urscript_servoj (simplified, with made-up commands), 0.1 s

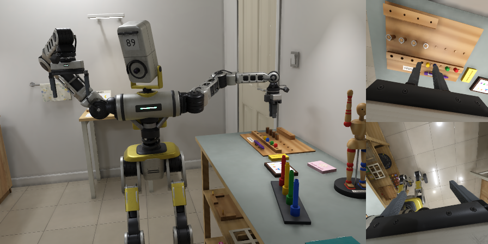R joints 8 139 27 102 -33 105 -151, 282 -289 398, 0 0 -100, 0 -100 0, 110. L joints 73 147 -82 80 -76 91 -156, -76 673 157, 1 0 -100, 100 0 1, 29. Torso joints 332. Base. Camera 1498 -9 559, -96 11 -24, 13 99 -5
right: servoj([0.1354, 2.4217, 0.4691, 1.7739, -0.5699, 1.8299, -2.6367])
right: rq_move(0)
left: servoj([1.2809, 2.5608, -1.4352, 1.3939, -1.3242, 1.5848, -2.7213])
left: rq_move(188)
set_torso([0.332])
set_base([0.000, 0.000, 0.0000])

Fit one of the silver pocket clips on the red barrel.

left: servoj([1.3773, 2.5564, -1.4132, 1.2355, -1.4415, 1.6712, -2.7528])
set_base([0.000, 0.000, 0.0001])
